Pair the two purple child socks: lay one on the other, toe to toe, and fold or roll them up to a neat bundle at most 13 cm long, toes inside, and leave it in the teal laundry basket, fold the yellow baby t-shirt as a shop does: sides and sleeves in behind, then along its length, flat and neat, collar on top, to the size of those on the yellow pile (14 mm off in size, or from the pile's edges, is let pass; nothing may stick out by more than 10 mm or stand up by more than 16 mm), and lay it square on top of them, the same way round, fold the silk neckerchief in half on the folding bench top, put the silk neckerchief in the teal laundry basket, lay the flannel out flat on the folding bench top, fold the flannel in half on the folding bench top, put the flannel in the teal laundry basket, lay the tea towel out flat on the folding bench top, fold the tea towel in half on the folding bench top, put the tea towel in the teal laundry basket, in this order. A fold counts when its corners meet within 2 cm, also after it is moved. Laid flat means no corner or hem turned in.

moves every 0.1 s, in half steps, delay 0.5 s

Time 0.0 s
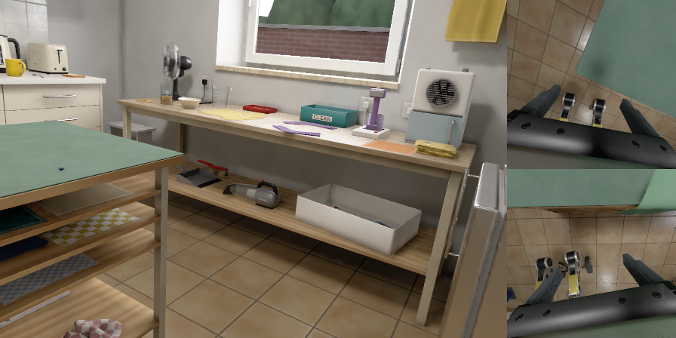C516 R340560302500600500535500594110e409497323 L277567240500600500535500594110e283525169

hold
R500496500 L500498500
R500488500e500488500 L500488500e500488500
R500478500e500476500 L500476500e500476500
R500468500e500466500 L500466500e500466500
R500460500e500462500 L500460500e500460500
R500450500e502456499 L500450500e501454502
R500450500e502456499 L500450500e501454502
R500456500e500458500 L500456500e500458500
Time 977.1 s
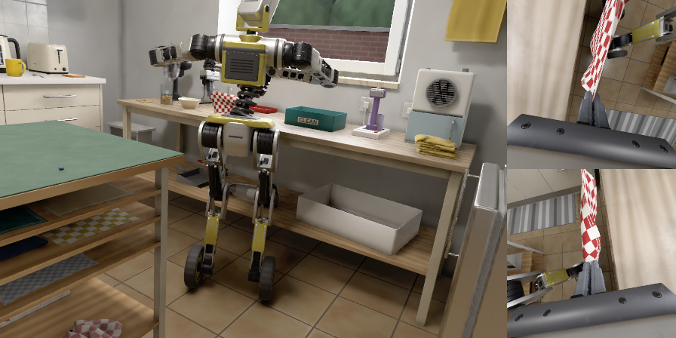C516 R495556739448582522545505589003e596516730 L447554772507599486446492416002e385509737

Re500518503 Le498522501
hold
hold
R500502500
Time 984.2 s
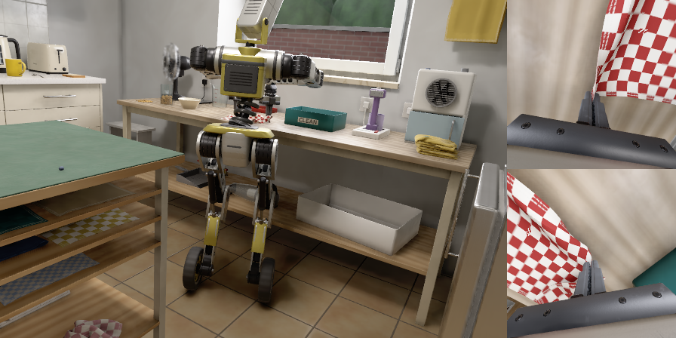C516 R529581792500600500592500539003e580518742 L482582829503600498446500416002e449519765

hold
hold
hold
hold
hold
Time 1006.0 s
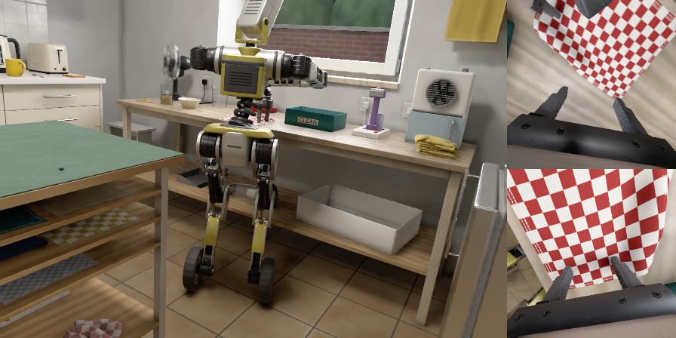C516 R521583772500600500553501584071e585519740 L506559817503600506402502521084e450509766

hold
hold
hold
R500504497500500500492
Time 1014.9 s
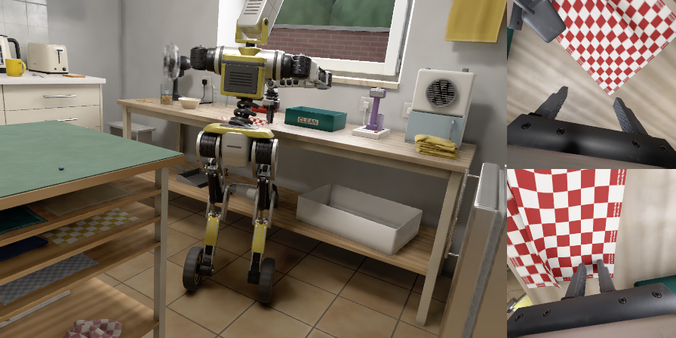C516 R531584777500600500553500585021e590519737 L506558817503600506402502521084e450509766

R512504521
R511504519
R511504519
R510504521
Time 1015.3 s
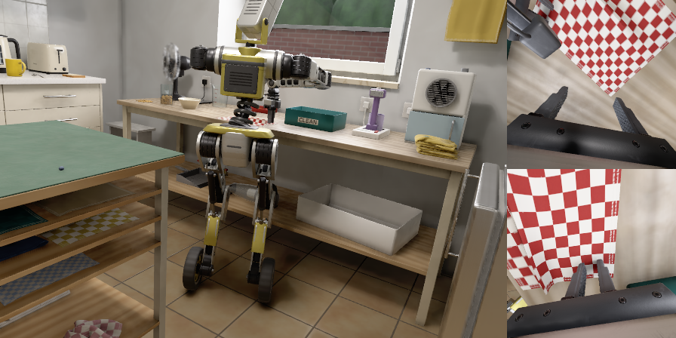C516 R533584781500600500553500585021e589518737 L506558817503600506402502521084e450509766

R511504522
R511504522
R511504519
R510504518
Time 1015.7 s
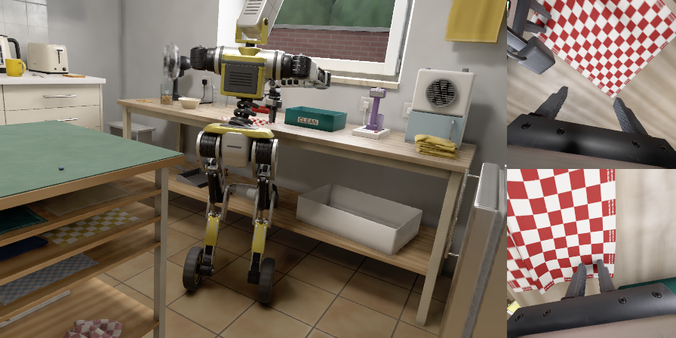C516 R534584785500600500553500585021e588518738 L506558817503600506402502521084e450509766

R511504519
R509502516
R505494509
R503488503e501488502
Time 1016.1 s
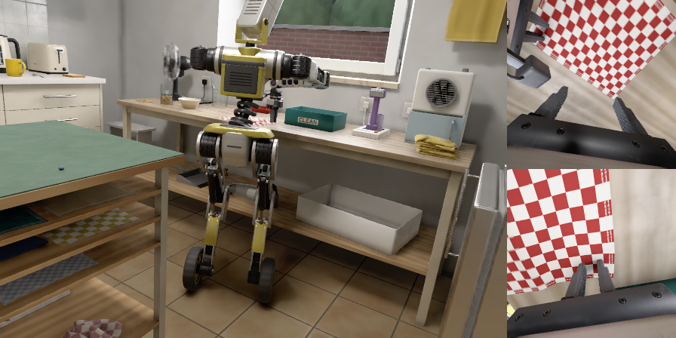C516 R537584789500600500553500585021e587518739 L506558817503600506402502521084e450509766

R500484500e503486500
R495478497500504500508e503488500
R487468488500512500500e503482503
R479462481500516500514e504480502
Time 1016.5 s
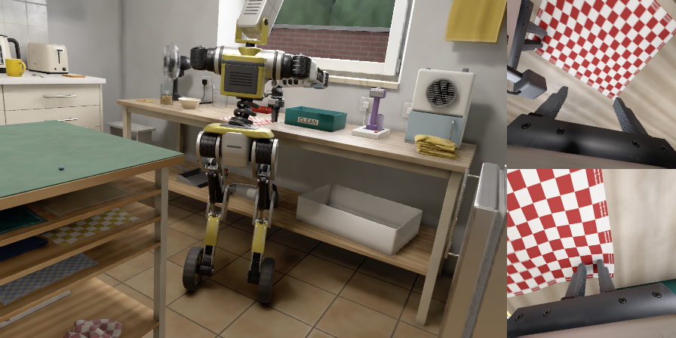C516 R538584792500600500553500585021e586518739 L506558817503600506402502521084e450509766

R478460477500518500500
R478460477498518501507
R478458480498518501500
R478458480500518500507
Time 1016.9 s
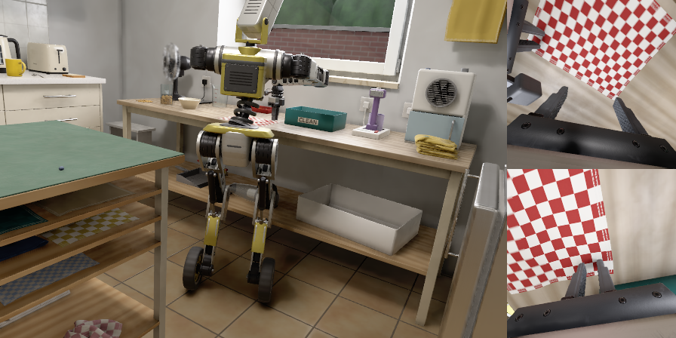C516 R538580792500600500555500584029e587515740 L506559817503600506402502521084e450509766

R476460478499516498500
R483470483499512498500
R491486492500506500500
hold
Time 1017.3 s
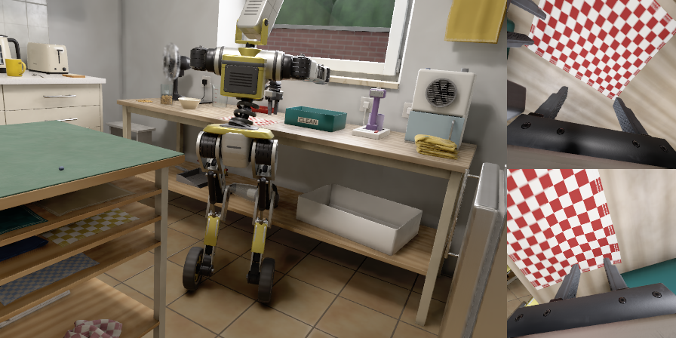C516 R532570787500600500567500574044e587511740 L506558817503600506402502521084e450509766

hold
hold
hold
hold
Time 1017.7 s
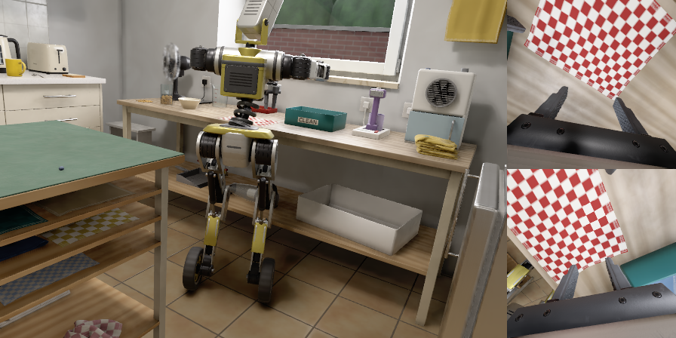C516 R529564783500600500573500568051e586509740 L506558817503600506402502521084e450509766

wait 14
R494500490500508500504 L500500500500502500500
R485498479502516499511 L502500499500504500500
R480498470503524497500 L503502497500506500500
R475498464504528499508 L505502496500508500500
R471498459504530499500 L505504496498508501500
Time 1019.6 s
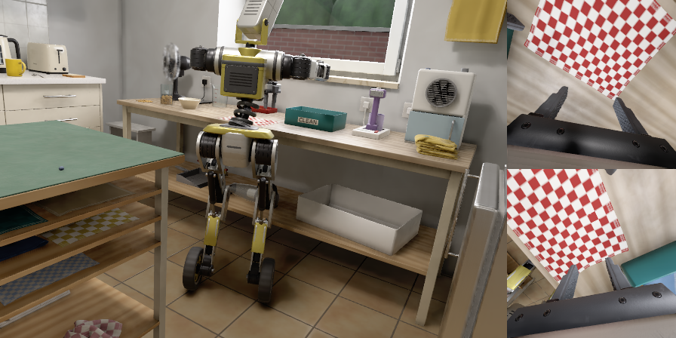C516 R529564783500600500573500568051e586509740 L506559817503600506402502521084e450509766

R468498459504534499508 L505504496498508501500
R468498462504536499500 L505504496500508500500
R468500462504536499506 L505504496500510500500
R470500465504536499500 L505506496498510501500
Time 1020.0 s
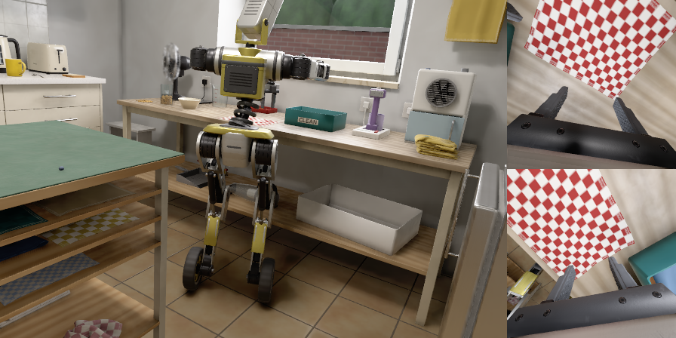C516 R524563777501600502583498555070e586509740 L507559816504600506403502526084e450509766

R473500471504536499500e481496508 L506506495498508501500
R478500480503534500500e481492508 L505506493501508502500
R481500490504532502500e487496506 L505506493501508502500
R483502499503530503500e484504506 L506510495498508501500
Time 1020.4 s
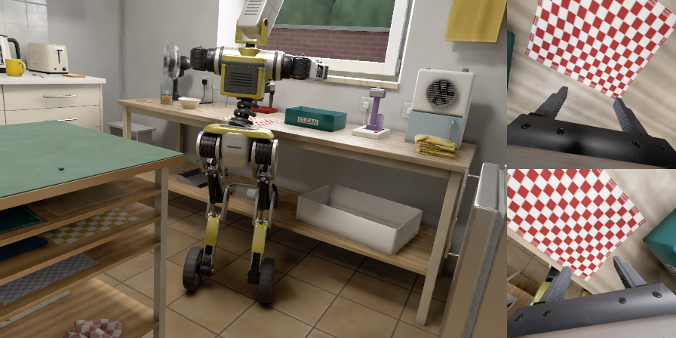C516 R518563769503600505595495532084e584509742 L508560815504600505405502532084e451510766

R484502506503528503500 L508508494498508501500
R479510510501530502500 L508514491498508501500
R475514514501530502500 L508518491498508501500
R470516517501530502500 L511520491498508501500
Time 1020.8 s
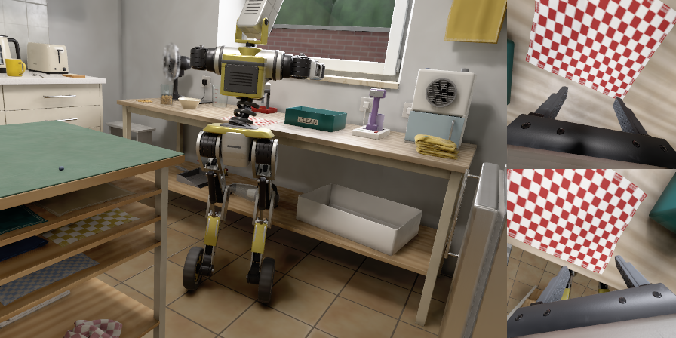C516 R512563764505600507600495504084e580508743 L509561814503600505408501538084e451510766

R467518517504530502500 L511522491498508501500
R466520518504530502500 L509522489498510501500
R464522520503528503500 L511522488496508501500
R467520520503524503500 L511522488496508501500
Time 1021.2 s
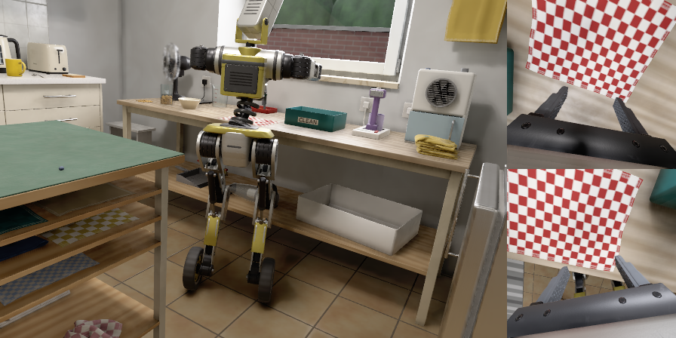C516 R507565767505600507598496482084e575510745 L511564812502600503410500544084e453511766

R470518517501522502500 L508522491498506501500
R473518515501520502500 L508518494500506500500
R478516514501516502500 L508514494498506501500
R483510511501512502500 L506510495
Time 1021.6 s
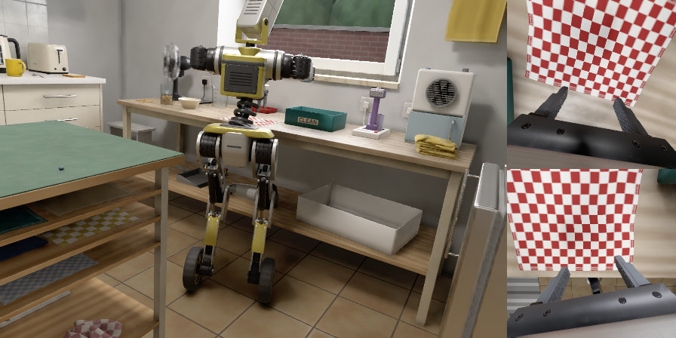C516 R501569770505600508593498463084e567513747 L513569810501600501413500549084e455514765

R490506506 L503508497
R494502502501502502500 L500504500
hold
R500500500500500500500
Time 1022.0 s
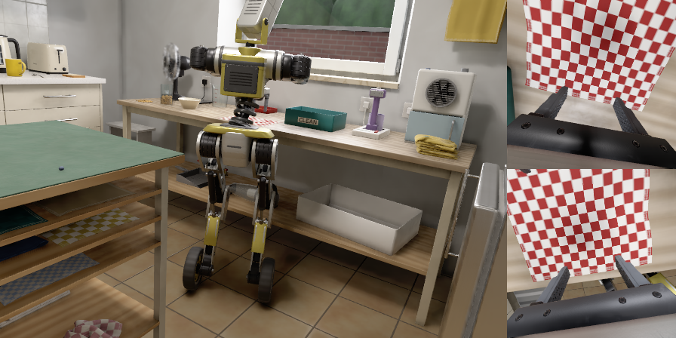C516 R495573774506600508586499449084e561516748 L515573808500600500415500553084e457515764

hold
hold
hold
R499510498 L500508500
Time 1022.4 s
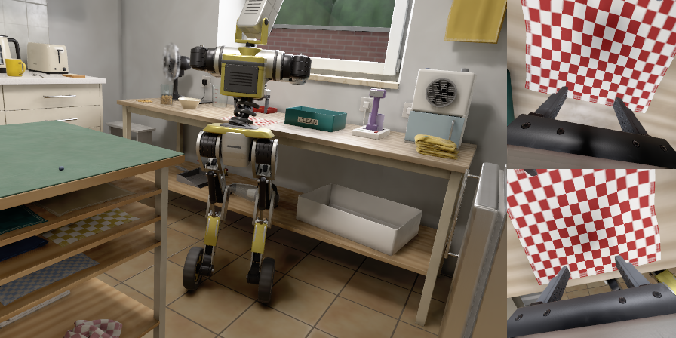C516 R493574775505600508585500447084e559516748 L515574808500600500415500553084e458516764

R499520496 L500518500
R499526496498500501500 L501528502
R500528497 L501530502
R500528497 L503528500500502500500
R500524497 L502524499
R499518498 L500518500
R500512500 L500514500
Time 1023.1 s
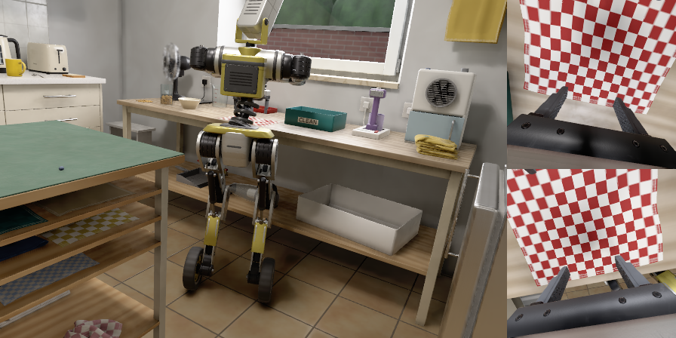C516 R493577774505600508585500447084e559518747 L515576808500600500415500553084e458517764

R500510500498500501500 L500512500
R500508500 L500510500
R500506500e498496501
R500504500 L500504500
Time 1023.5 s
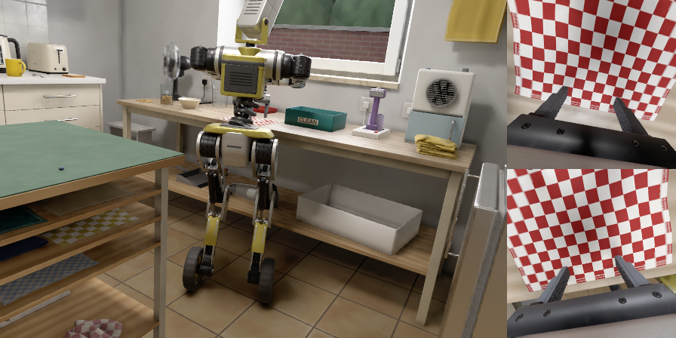C516 R493582774505600508585500447084e559521747 L515582808500600500416500554084e459520763

hold
hold
R500504500500500500497 L500502500500500500497
hold
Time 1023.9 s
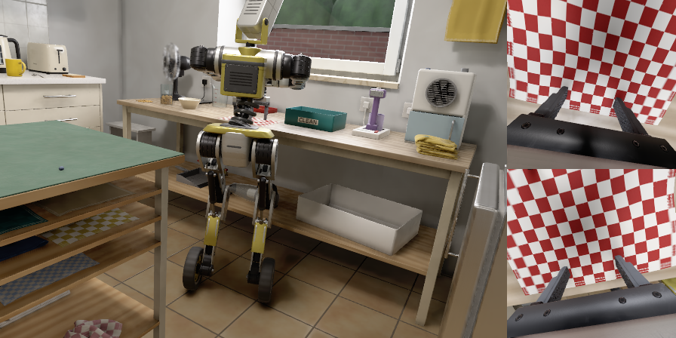C516 R493584774504600507585500447084e559521747 L515584808500600500416500554084e460521763

R500504500500500500497 L498502501500500500497
hold
R500504500500500500497 L498502501500500500497
hold
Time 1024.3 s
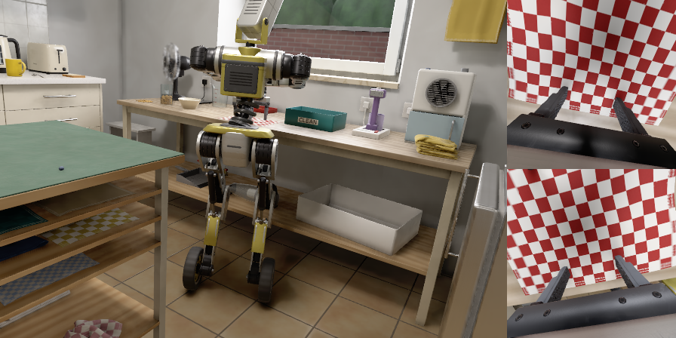C516 R493584774504600507585500447081e559521747 L515584808500600500416500554081e460521763

R500504500500500500497 L500502500500498500497
hold
R500504500500500500497 L500502500498500501497
hold
